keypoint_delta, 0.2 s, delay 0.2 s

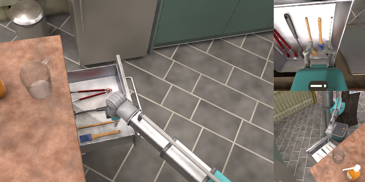R 20 1354 586, -1 100 -1, 24 -1 -97, 34. Camera 1504, 8 87 48, 100 -9 0

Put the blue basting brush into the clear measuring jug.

R500548500
